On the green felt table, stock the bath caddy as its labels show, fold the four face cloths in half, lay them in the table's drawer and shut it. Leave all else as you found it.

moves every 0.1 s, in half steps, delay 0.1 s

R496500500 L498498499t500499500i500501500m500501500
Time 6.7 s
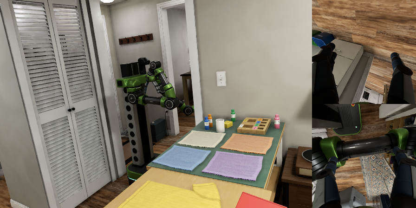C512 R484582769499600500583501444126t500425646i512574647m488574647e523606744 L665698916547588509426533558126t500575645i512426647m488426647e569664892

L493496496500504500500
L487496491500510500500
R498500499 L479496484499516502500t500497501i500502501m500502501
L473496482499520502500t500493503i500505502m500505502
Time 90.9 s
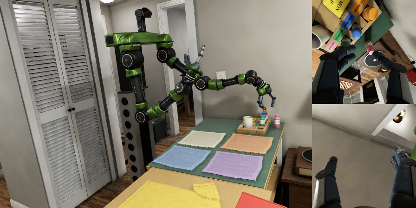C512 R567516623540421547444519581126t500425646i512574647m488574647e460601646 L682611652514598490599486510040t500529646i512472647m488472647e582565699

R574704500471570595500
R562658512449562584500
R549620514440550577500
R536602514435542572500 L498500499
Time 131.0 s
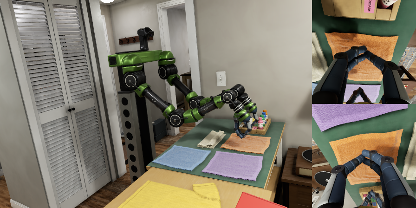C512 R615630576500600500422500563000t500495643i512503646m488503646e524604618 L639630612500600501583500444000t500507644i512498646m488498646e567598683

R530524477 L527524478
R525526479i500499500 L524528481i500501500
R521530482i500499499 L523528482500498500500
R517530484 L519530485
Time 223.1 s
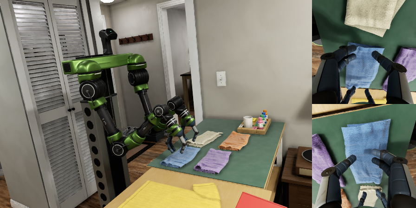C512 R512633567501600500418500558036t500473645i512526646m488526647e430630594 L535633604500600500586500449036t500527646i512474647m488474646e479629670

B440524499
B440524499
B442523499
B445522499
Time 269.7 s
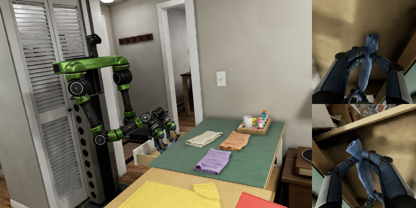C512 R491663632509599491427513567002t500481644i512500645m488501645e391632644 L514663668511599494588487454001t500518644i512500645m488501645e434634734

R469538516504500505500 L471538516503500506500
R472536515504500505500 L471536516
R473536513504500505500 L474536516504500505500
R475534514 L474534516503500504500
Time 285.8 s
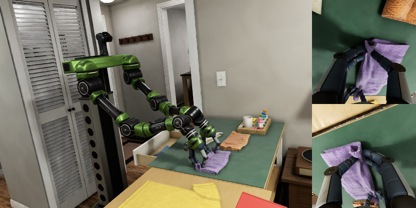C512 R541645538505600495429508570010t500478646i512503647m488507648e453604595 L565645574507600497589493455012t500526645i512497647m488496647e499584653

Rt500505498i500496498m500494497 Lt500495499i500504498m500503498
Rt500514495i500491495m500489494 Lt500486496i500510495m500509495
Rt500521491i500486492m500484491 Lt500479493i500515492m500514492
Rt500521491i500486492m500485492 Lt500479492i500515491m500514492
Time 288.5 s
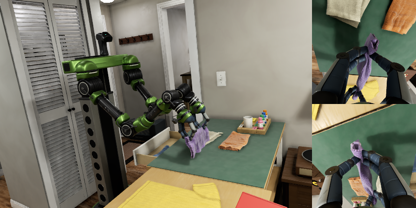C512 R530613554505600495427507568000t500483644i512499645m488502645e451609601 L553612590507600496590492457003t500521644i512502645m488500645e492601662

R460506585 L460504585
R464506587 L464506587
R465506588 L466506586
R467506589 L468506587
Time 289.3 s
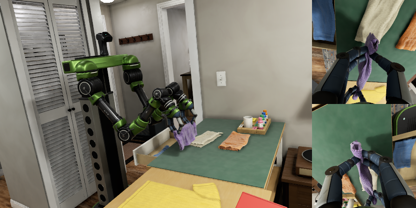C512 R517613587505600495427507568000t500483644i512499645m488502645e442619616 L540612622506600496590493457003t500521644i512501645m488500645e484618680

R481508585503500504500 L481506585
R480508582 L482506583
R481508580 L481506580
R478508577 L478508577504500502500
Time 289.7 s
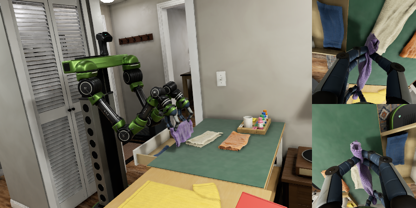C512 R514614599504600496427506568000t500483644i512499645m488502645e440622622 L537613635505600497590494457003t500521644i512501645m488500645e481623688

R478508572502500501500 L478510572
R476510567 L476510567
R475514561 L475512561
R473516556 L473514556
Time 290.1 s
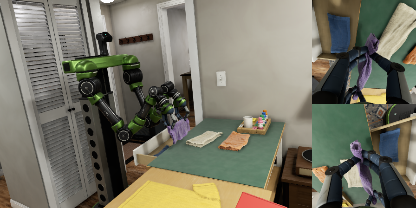C512 R509615613504600496427505569000t500483644i512499645m488502645e436624628 L532614649505600498590495457003t500521644i512501645m488500645e478627695

R471518550 L473518551
R474518545 L474520545
R475520539 L475520539
R478520534 L478518534
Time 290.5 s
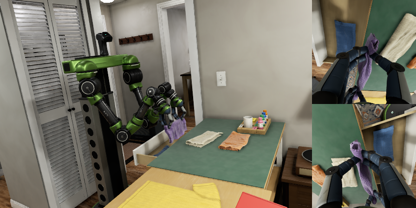C512 R505617622504600496427505569000t500483644i512499645m488502645e432626631 L528617657505600498590495457003t500521644i512501645m488500645e472630702

R482518527 L481516528
R486514518 L488512519
hold
hold
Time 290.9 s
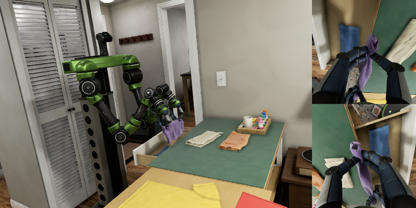C512 R502619626504600496427505569000t500483644i512499645m488502645e429627633 L525618662505600498590495457003t500521644i512501645m488500645e469631706

hold
R502502496
hold
hold
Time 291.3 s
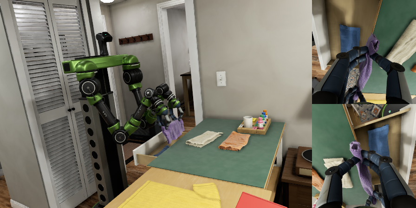C512 R502619626504600497427505569000t500483644i512499645m488502645e429627633 L525619662505600498590495457003t500521644i512501645m488500645e469631706

hold
L501502498
R502502496
hold
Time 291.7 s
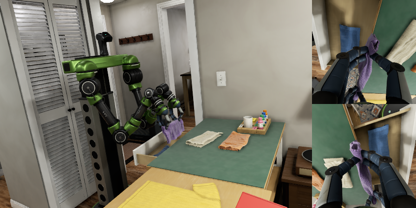C512 R502619626504600496427505569000t500483644i512499645m488502645e429627633 L525618662505600498590495457003t500521644i512501645m488500645e469631706

hold
R499510497 L498508499
R498518499 L496516500
R496526500 L496524500498498499500
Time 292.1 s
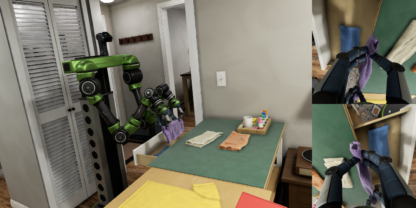C512 R502620626504600496427505569000t500483644i512499645m488502645e428627633 L525619662505600498590495457003t500521644i512501645m488500645e468632707

R495530502 L495530502
R496534500499500497500 L495536502
R498538499497500496500 L496538500499500497500
R499544497497500496500 L499542497497500496500
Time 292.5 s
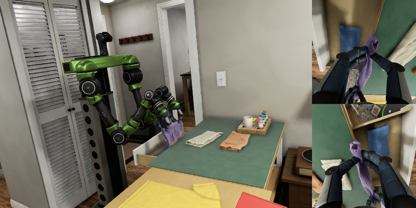C512 R501625627505600496427506569000t500483644i512499645m488502645e424629633 L524624662505600497590494457003t500521644i512501645m488500645e464633711

R502546496496500495500 L502544496498500495500
R502548496496500495500 L502548496497500494500
R505550496494500495500 L505552496497500492500
R505552496495500493500 L505554496496500491500
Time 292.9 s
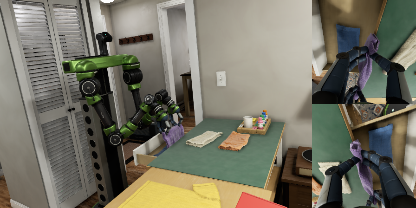C512 R502632626507600493428510568000t500483644i512499645m488502645e417631632 L524632662509600495590490457003t500521644i512502645m488500645e458634717

R505554496495500493500 L505554496
R500556496 L501556498
R496558500 L496556500
R492558503500500500500 L492556503
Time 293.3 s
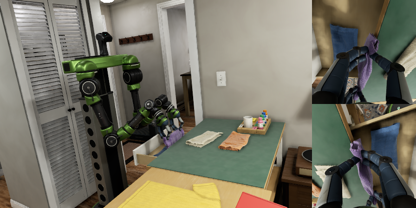C512 R502641626510599491428514568000t500483644i512499645m488502645e411633632 L524641662511599494590487458003t500520644i512502645m488500645e453634723

R486556506502500501500 L486554506
R481552510504500502500 L481554510502500501500
R475550514503500504500 L475550514501500503500
R471546516503500504500 L471546516503500504500
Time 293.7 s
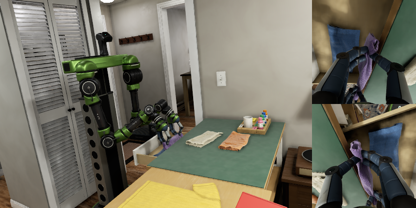C512 R499650628509599492428512568000t500483644i512499645m488502645e405633631 L522649664511599494590488458003t500520644i512502645m488500645e447634729

R468546517503500504500 L468544517503500504500
R468544517503500504500 L468542517503500504500
R469544516503500504500 L470542518502500505500
R472540515504500502500 L471542516
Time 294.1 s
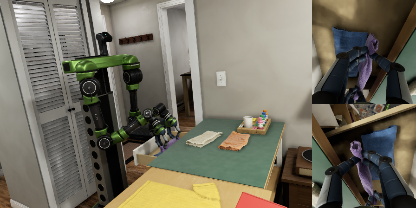C512 R494656631507599493428510568000t500483644i512499645m488502645e399634631 L517655667509599496590490457003t500520644i512502645m488500645e442633735

R472540515504500502500 L474540516503500504500
R473538513504500502500 L475538514503500504500
R475538514503500504500 L475536514
R477534513503500504500 L477534513501500503500
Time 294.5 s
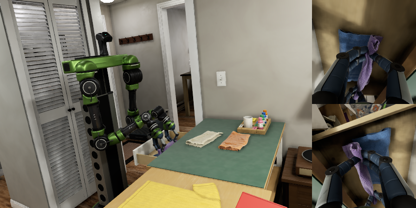C512 R489662634506600494427508568000t500483644i512499645m488502645e393634630 L512661670507600497590492457003t500520644i512501645m488500645e438631740

R478534511503500504500 L477534513503498504500
R481530510504500502500 L481530510
R482528509504500502500 L481528510501500503500
R482522509 L482522509501500503500
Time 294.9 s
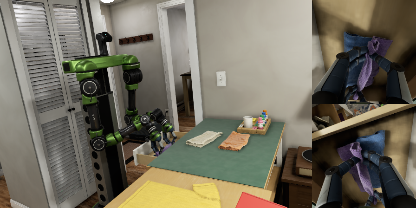C512 R486667637505600496427506568000t500483643i512499645m488502645e390634629 L508666672505600498590494458003t500520644i512501645m488500645e435630744

R485518508 L485518508
R489512503 L489512503
hold
hold
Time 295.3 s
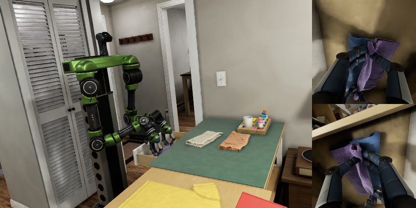C512 R483669638504600496427505568000t500483643i512499645m488502645e388634628 L506669674504600498590495458003t500520644i512501645m488500645e434629746

hold
R498504499t500517493i500487493 L498502499
R497502501t500513496i500493496m500493496 L497502501t500486496i500506496m500506496
R495502502t500504500i500508500m500506500 L495502502t500493500i500492500m500492500
R492502503t500501502i500515501m500513501 L492502503t500497502i500483501m500485501
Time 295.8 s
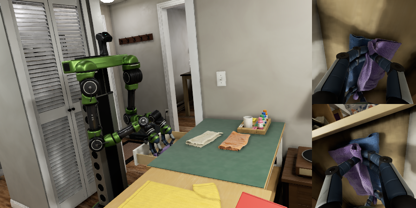C512 R483670638504600496427505568001t500484644i512500645m488503646e387634628 L505669674504600498590495458004t500520644i512500646m488498645e433629746

R492504503t500492502i500522501m500520501 L491504504t500505502i500478501m500480501
R491504504t500496501i500514501m500513500 L491504504t500502502i500485501m500487501
R491502504t500490500i500513500m500513500 L489502503t500509500i500486500m500486500
R490502506i500508500 L488502505i500493500m500493500
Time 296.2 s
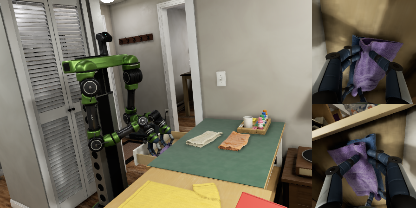C512 R481670639504600496427505568023t500480646i512519646m488520646e386634628 L504669675504600498590495458024t500521646i512479647m488480647e432628748

R487502507 L486502506
R485502508 L485502508t500502500
R483502507 L485500508
R482502509 L483500507
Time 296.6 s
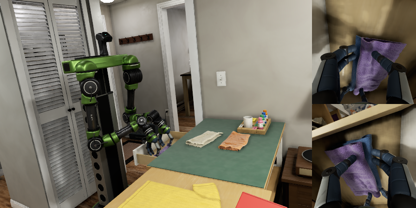C512 R479669641504600496427505568036t500473645i512526646m488526646e384634627 L502669677505600498590495458036t500527646i512474647m488474646e431627751

R485498508 L483496507
R486492509 L485492508
R488484505 L488484505
R492478503 L492478503
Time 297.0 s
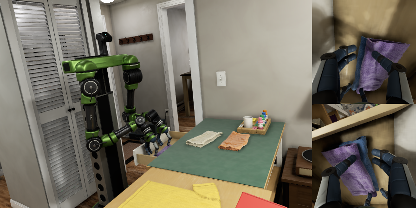C512 R476668643504600496427506568036t500473645i512526646m488526646e383634626 L499668678505600498590495458036t500527646i512474647m488474646e430626753

R499472497 L498472499
R505468494 L505468496
R511466492 L511466492
R513466489 L513466489
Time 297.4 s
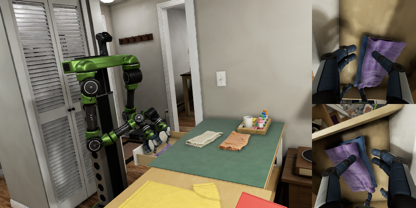C512 R476662643504600496427505568036t500473645i512526646m488526646e385634627 L499662679505600497590495458036t500527646i512474647m488474646e431627752

R512476490 L510476489
hold
hold
hold
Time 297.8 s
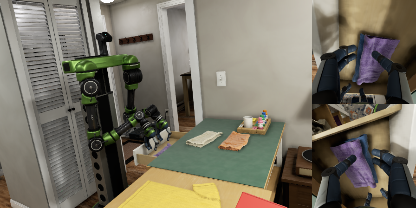C512 R477659642504600497427505568036t500473645i512526646m488526646e387634627 L500658678504600498590495458036t500527646i512474647m488474646e432628750

hold
R506492492 L508490493
R514480487 L514478487
R521468482 L522464480
R525460477 L526456475
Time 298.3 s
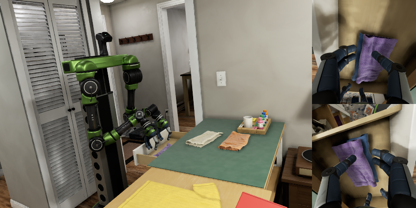C512 R479657641504600496427505568036t500473645i512526646m488526646e389634628 L501656677504600498590495458036t500527646i512474647m488474646e434629747

R530454473 L533448467
R534450466 L538444461500502500500
R539446460500502500500 L545442453500506500500
R542444454500506500500 L549444449500510500500
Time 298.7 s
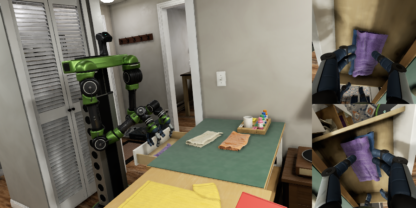C512 R484649636504600497427505569036t500473645i512526646m488526646e396634630 L507647672504600497590495457036t500527646i512474647m488474646e442633736

R542442450500508500500 L552444439501514498500
R541442443498510499500 L553446433499516497500
R542444436498512499500 L555450425499516497500
R543450430498512499500 L557456421499518497500
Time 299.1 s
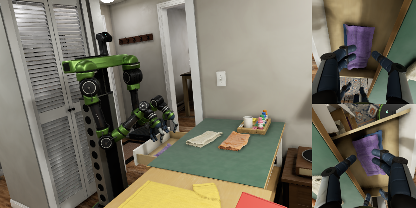C512 R491639628504600496431505572036t500473645i512526646m488526646e408633631 L515637662505600497587494450036t500527646i512474647m488474646e454634721

R548462426498512499500 L561470417501516498500
R552476421498510499500 L565482414500514500500
R555488420498508499500 L567492415
R557496421 L569498416498504499500
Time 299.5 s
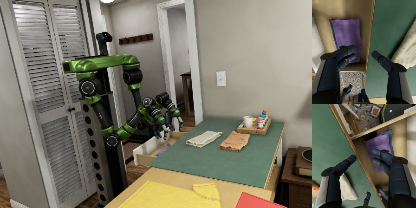C512 R499632616504600496435506576036t500473645i512526646m488526646e419631629 L526632648505600497582494443036t500527646i512474647m488474646e466632707

R557502426 L567502420
R556504428 L565502423
R553504433 L562504429
R551504436 L558504431
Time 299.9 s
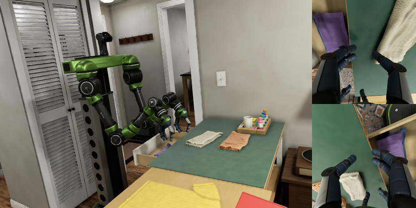C512 R509632603504600495437506577036t500473645i512526646m488526646e427628626 L538632634505600496581493442036t500527646i512474647m488474646e475628697

R546506443 L553504437
R543506448 L547502444
R537506454 L541502452
R531506462 L535504459
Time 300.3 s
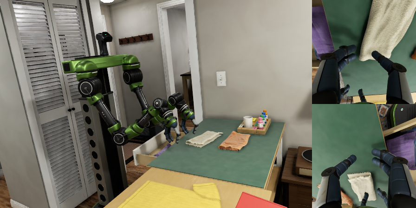C512 R516632595504600495436506577036t500473645i512526646m488526646e433625622 L546632625505600496581493442036t500527646i512474647m488474646e481624690

R520504474 L523504474
hold
hold
L502502496
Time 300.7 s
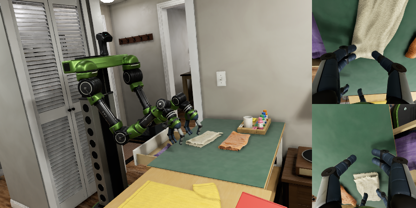C512 R519632591504600495437507577036t500473645i512526646m488526646e435624621 L549632621506600496581493442036t500527646i512474647m488474646e483622688

hold
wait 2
B500501500
B500508500
B500522500
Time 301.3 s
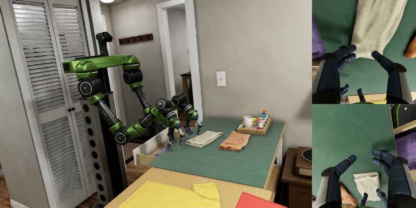C512 R519632592505600495437507577036t500473645i512526646m488526646e435624622 L550632622506600496581493442036t500527646i512474647m488474646e484622689

B501538500
B501550501
B501556501
B501556501
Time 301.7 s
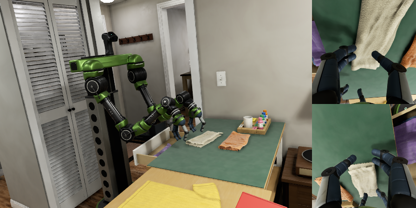C512 R531632609504600495436507577036t500473645i512526646m488526646e446624638 L561632639506600496581493442036t500527646i512474647m488474646e495622705

B501550500
B501539500
B501525500
B500510500
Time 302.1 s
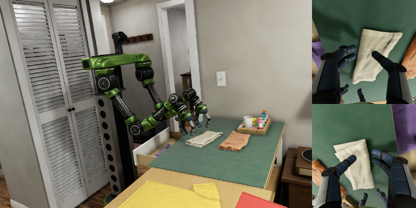C512 R541632624504600494437507577036t500473645i512526646m488526646e456624653 L571632654506600495581493442036t500527646i512474647m488474646e505622720

hold
hold
hold
hold
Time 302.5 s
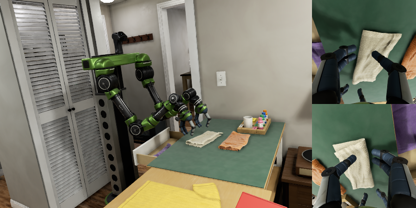C512 R540632623505600495437507577036t500473645i512526646m488526646e455624653 L570632653506600496581493442036t500527646i512474647m488474646e505622720

hold
hold
hold
hold
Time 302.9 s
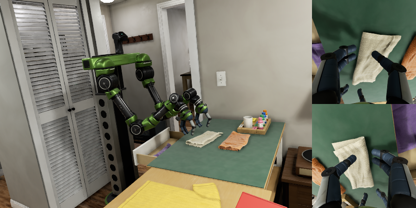C512 R541632624504600495437507577036t500473645i512526646m488526646e456624653 L571632654506600496581493442036t500527646i512474647m488474646e505622720

hold
hold
hold
R502512496 L502512496
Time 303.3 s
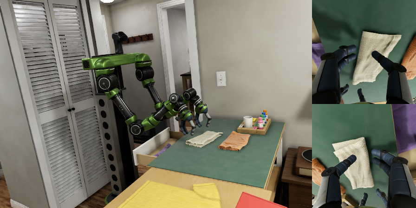C512 R541632624504600495437507577036t500473645i512526646m488526646e456624653 L571632654506600496581493442036t500527646i512474647m488474646e505622720

R503520495 L502520496
R503532495 L502532496
R504538493 L504538497
R505542494 L505542496
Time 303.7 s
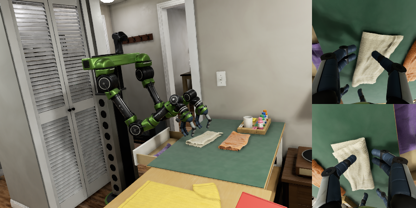C512 R541636623504600495437507577036t500473645i512526646m488526646e454625653 L571636654506600496581493442036t500527646i512474647m488474646e504623721

R505542494 L505542496
R505538496 L505538496
R503532495 L504532497
R502522496 L504522497
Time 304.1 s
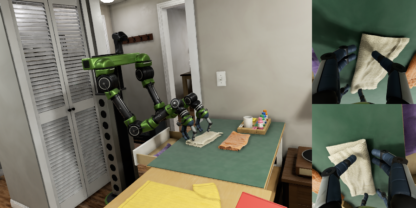C512 R542642623504600495436507577036t500473645i512526646m488526646e453626654 L572642653506600496581493442036t500527646i512474647m488474646e503624723

hold
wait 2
L499504497
hold
R502504496 L500506496
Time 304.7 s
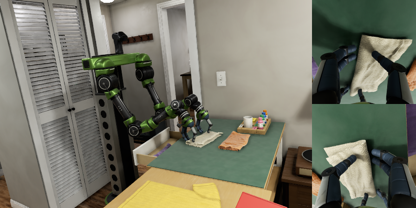C512 R542643623504600495437507577036t500473645i512526646m488526646e452626654 L572643654506600496581493442036t500527646i512474647m488474646e502624723

R502510496 L502508496
R502512496
R499512497
R499510497
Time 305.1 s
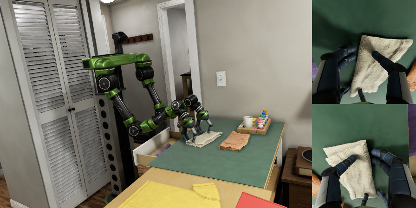C512 R542644623504600495437507577036t500473645i512526646m488526646e452626654 L572644653506600496581493442036t500527646i512474647m488474646e502624723

R499510497 L499504497
L499506497
R502508496
hold
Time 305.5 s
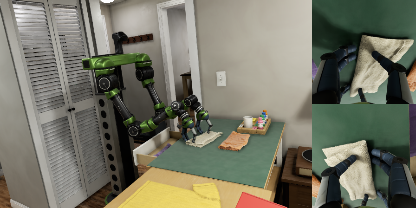C512 R542645623505600495437507577036t500473645i512526646m488526646e451626654 L572644653506600496581493442036t500527646i512474647m488474646e502624723

hold
L502506496
hold
R499508497t500499501
hold
L501506498
